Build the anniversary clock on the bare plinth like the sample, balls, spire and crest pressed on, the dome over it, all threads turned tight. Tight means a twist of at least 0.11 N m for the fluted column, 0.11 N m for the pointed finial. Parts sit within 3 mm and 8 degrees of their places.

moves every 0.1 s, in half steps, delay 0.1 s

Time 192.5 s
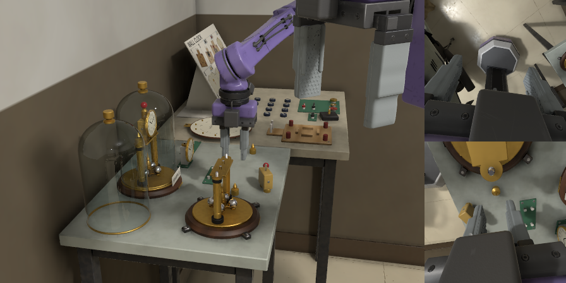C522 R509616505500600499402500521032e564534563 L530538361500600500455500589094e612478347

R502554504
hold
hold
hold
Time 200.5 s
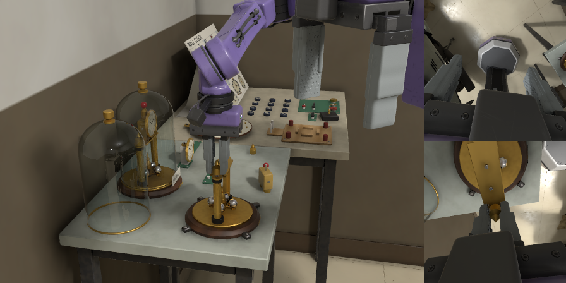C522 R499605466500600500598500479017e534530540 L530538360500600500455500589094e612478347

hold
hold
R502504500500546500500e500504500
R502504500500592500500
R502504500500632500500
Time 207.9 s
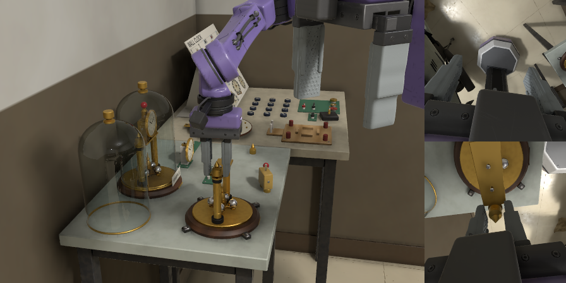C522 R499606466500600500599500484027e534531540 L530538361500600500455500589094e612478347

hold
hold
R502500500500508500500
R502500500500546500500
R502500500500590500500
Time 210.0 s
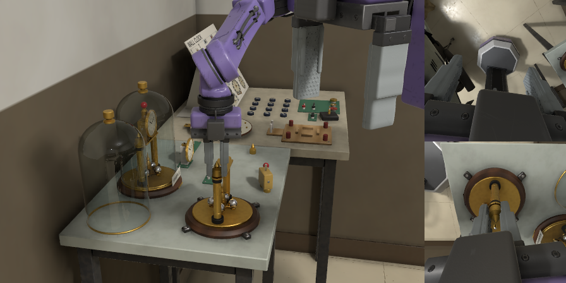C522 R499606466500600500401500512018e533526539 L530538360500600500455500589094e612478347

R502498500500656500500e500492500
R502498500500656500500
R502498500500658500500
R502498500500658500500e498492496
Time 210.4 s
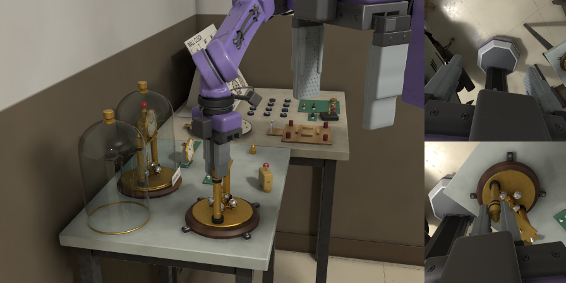C522 R499606466500600500441500581018e533525539 L530538360500600500455500589094e612478347

R502498500500658500500
R502498500500658500500
R502498500500658500500
R502498500500656500500e500488498
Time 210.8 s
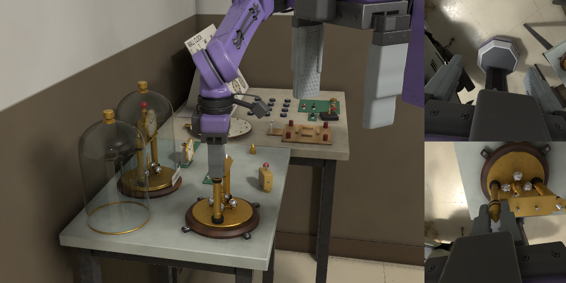C522 R499606466500600500520500598018e533523538 L530538361500600500455500589094e612478347

R502498500500656500500
R502498500500650500500
R502498500500612500500
R502498500500568500500
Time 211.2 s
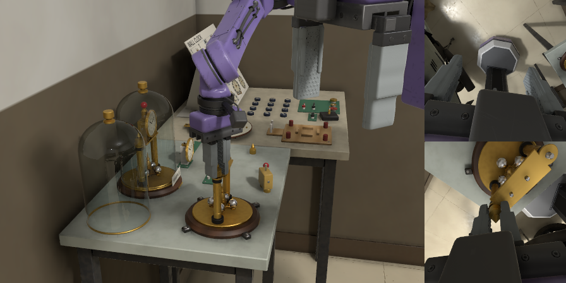C522 R499606466500600500584500554018e532521537 L530538361500600500455500589094e612478347

hold
hold
hold
hold
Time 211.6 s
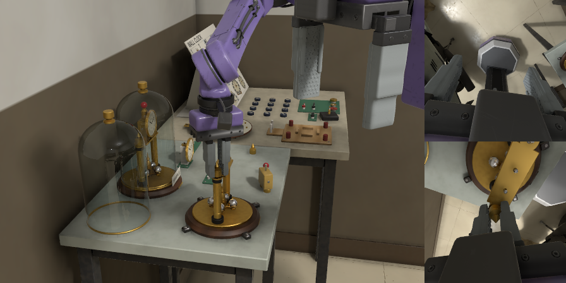C522 R499606466500600501593500536018e532520537 L530538361500600500455500589094e612478347

R502498500500500500510
R502498500500500500509
hold
hold
R500500500500492500500e500508502
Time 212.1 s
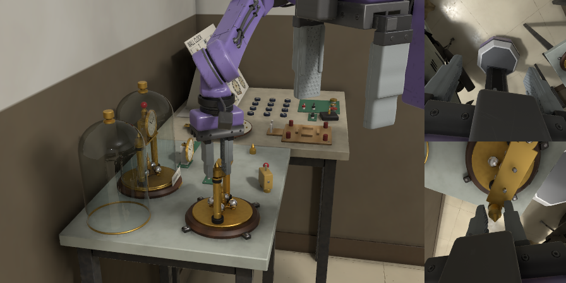C522 R499606466500600501593500536027e532520537 L530538360500600500455500589094e612478347

R500500500500454500500e502514508
R500500500500410500500
R500500500500372500500
R500500500500352500500
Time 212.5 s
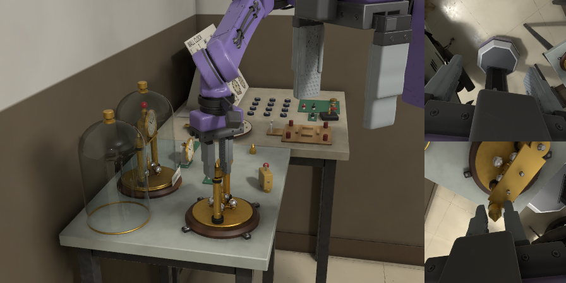C522 R499606466500600500582500558027e532522537 L530538360500600500455500589094e612478347

R500500500500346500500e502514506
R500500500500344500500
R500500500500344500500
R500500500500342500500
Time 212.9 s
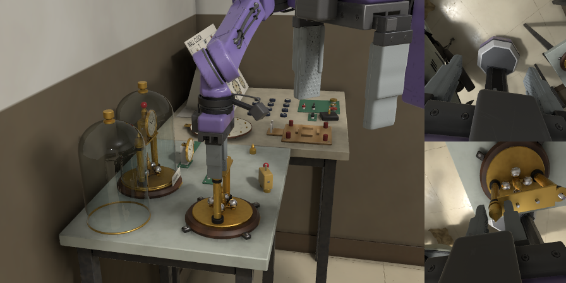C522 R499606466500600500516500599027e533523538 L530538360500600500455500589094e612478347

R500500500500342500500e502510504
R500500500500342500500
R500498500500342500500
R500498500500342500500e502514506
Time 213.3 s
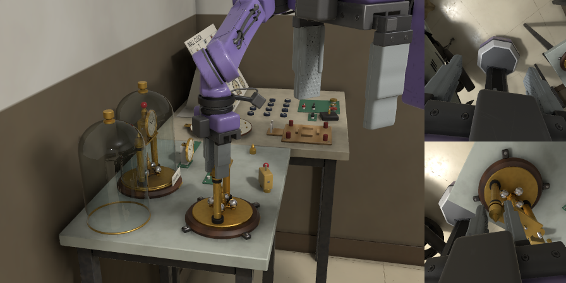C522 R499606466500600500438500579027e533525539 L530538360500600500455500589094e612478347

R502500500502344500500
R502500500502344500500
R500500500500344500500
R500500500500342500500
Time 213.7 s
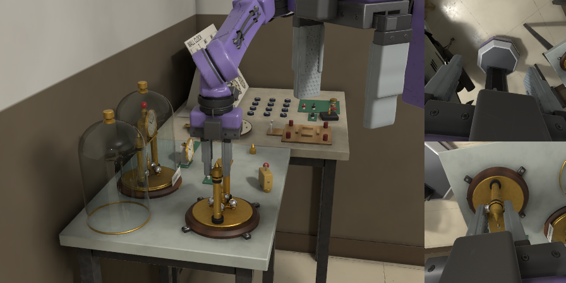C522 R499606466500600500400500508027e533526539 L530538361500600500455500589094e612478347

R500500500500342500500e502514506
R500500500500342500500
R500500500500342500500
R500500500500344500500
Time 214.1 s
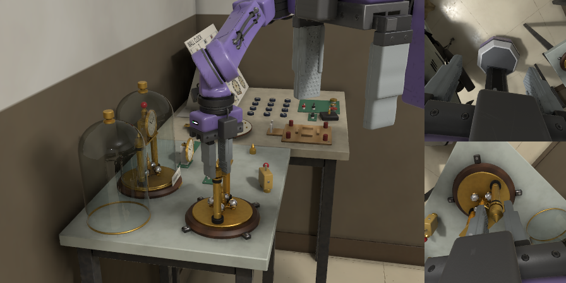C522 R499606466500600500426500432027e533528539 L530538360500600500455500589094e612478347

R500500500500344500500
R500500500500344500500
R500498500498342500500e502510506
R500500500498342500500
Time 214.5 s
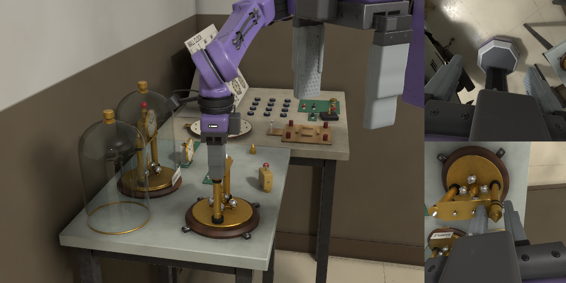C522 R499606466500600500499500400027e533528539 L530538360500600500455500589094e612478347

R500500502500342500500
R500500502500342500500
R500500500500344500500
R500500500500350500500e502510502 Le498500500
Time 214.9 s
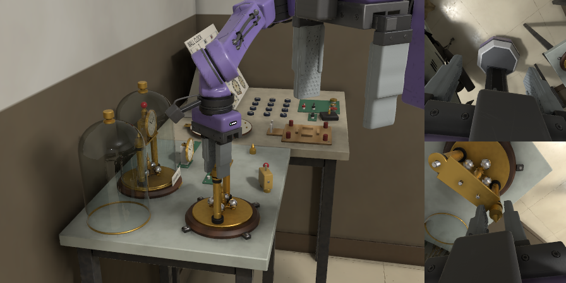C522 R499606466500600500573500432027e533530540 L530538361500600500455500589094e612478347

R500500500500388500500
hold
hold
R500498500500492500473
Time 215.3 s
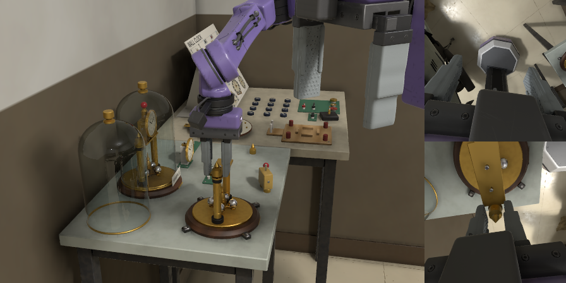C522 R499606466500600500598500482027e534531540 L530538361500600500455500589094e612478347

hold
hold
hold
R502500500500508500500
R502500500500546500500
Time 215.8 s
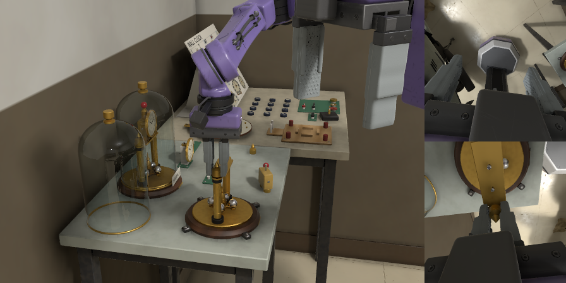C522 R499606466500600500599500484018e534531540 L530538361500600500455500589094e612478347

R502500498500590500500
R502500498500628500500
R502500498500646500500e498494500
R502500500500654500500
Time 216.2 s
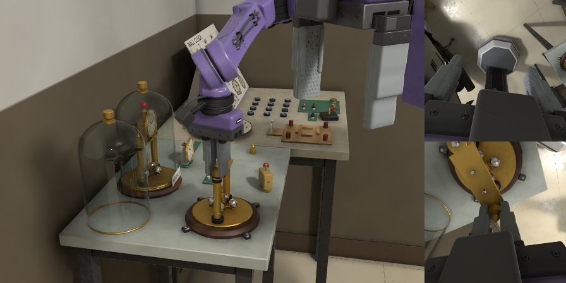C522 R499606466500600500583500444018e533530540 L530538361500600500455500589094e612478347

R500500500500656500500
R500500500500656500500
R500500500500656500500e500496502
R500500500500658500500
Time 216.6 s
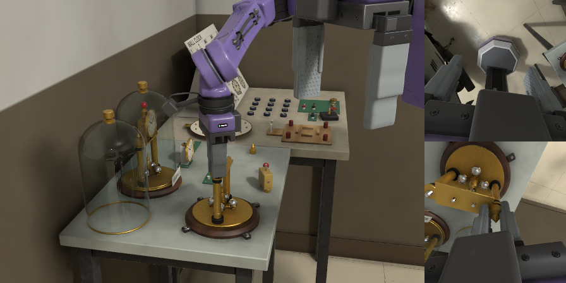C522 R499606466500600500516500401018e533529540 L530538360500600500455500589094e612478347

R500500500500658500500
R500500500500658500500
R500500500500658500500e500494500
R500500500500658500500
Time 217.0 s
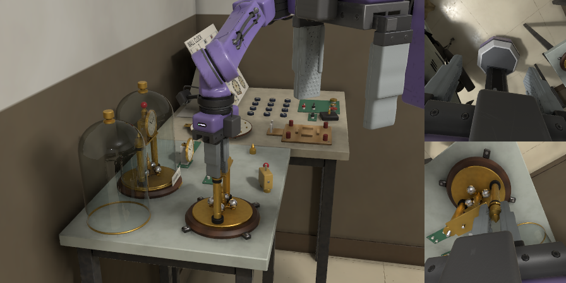C522 R499606466500600500438500421018e533528539 L530538360500600500455500589094e612478347

R500498502500658500500
R500498502500656500500
R500498502500656500500e500494500
R502498502500656500500
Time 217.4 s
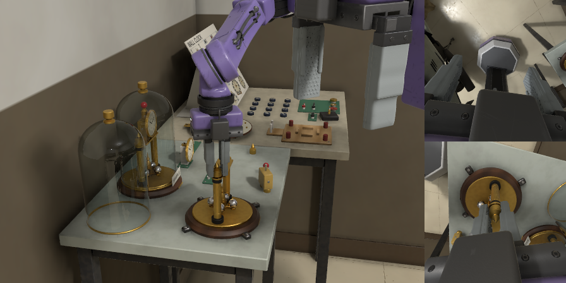C522 R499606466500600499400500492018e533527539 L530538360500600500455500589094e612478347

R502498502500658500500
R502498502500658500500
R502498502500658500500e498494496
R502498502500658500500
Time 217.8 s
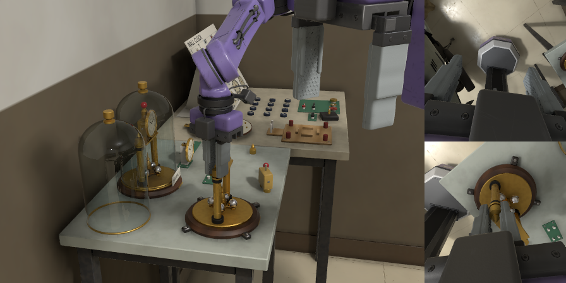C522 R499606466500600500426500567018e533525539 L530538360500600500455500589094e612478347

R502498502500658500500
R502498500500658500500
R504498500500656500500e498486494
R504498500500656500500
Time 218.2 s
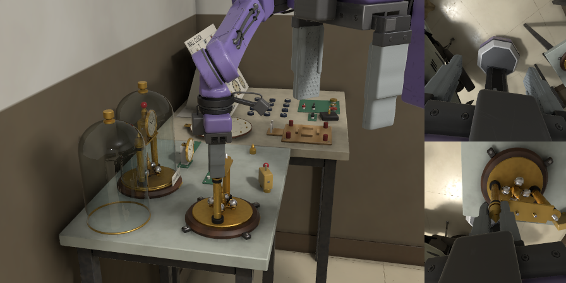C522 R499606466499600500499500600018e533524538 L530538360500600500455500589094e612478347

R504498500500656500500e500490498
R504498500500658500500
R504498500500650500500
R502498500500612500500
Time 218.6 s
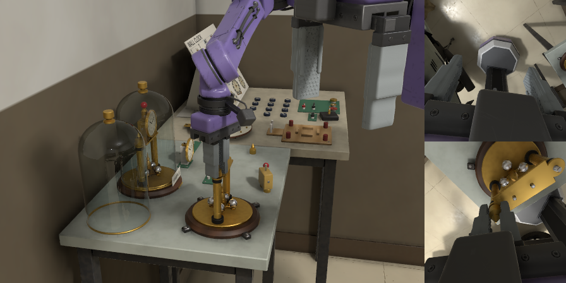C522 R499606466500600501573500569018e532522538 L529538361500600500455500589094e612478347

R502498500500566500500
hold
hold
hold
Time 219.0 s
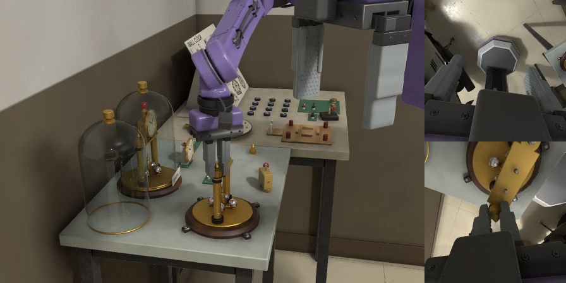C522 R499606466500600501593500537018e532520537 L530538361500600500455500589094e612478347

hold
R502498500500500500510
hold
hold
hold
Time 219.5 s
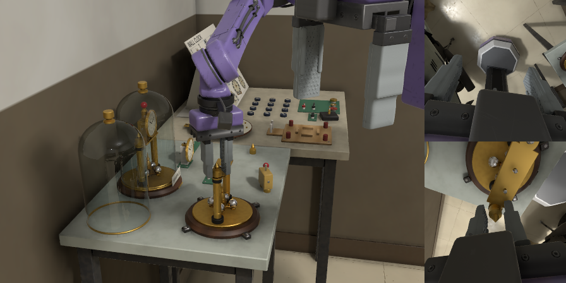C522 R499606466500600501593500536028e532520537 L530538361500600500455500589094e612478347

R500500500500494500500
R500500500500456500500e502514508
R500500500500410500500
R500500500500372500500
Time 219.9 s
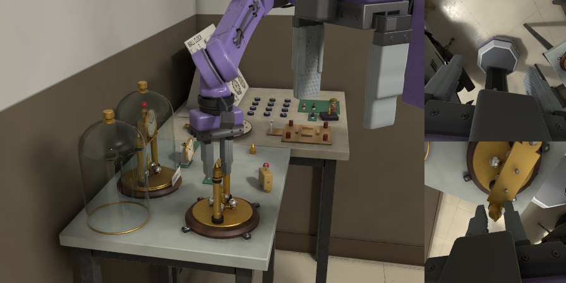C522 R499606466500600501590500544028e532521537 L530538360500600500455500589094e612478347

R500500500500352500500
R500500500500346500500
R500500500500344500500e502516506
R500500500500342500500
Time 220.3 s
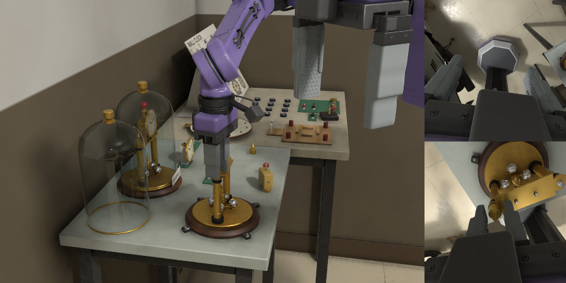C522 R499606466500600500535500594028e532522538 L530538361500600500455500589094e612478347

R502500500500342500500
R500500500500342500500
R500500500500344500500e502510504
R500500500500344500500
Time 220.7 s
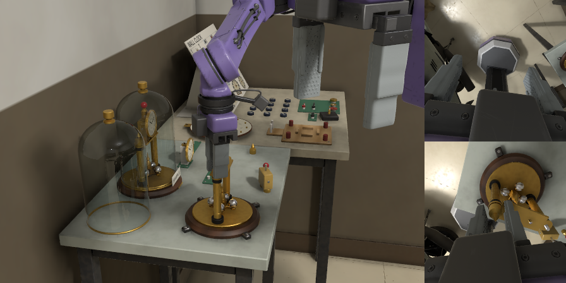C522 R499606466500600500455500589028e533524539 L530538361500600500455500589094e612478347

R500500500500344500500
R500498498500342500500e500514502
R502500500502342500500
R502500500500342500500
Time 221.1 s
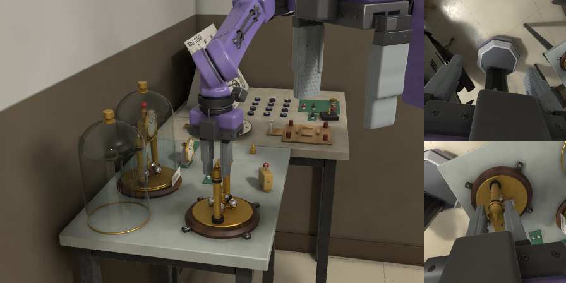C522 R499606466500600499408500538028e533526539 L530538360500600500455500589094e612478347

R500500500500342500500
R500500500500342500500
R500500500500344500500e500512502
R500500500500344500500
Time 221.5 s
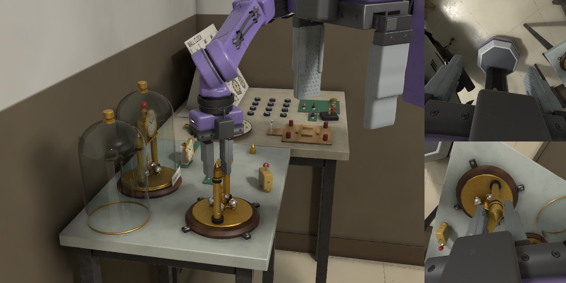C522 R499606466500600500409500458028e533527539 L530538360500600500455500589094e612478347

R500500500500344500500
R500500500500342500500
R500498500500342500500
R500498500500342500500
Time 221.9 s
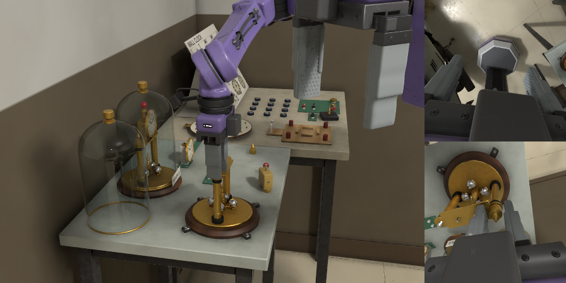C522 R499606466501600500479500402028e533529539 L530538361500600500455500589094e612478347

R500500500498344500500e502510506
R500500500498344500500
R500500502498344500500
R500498500500342500500
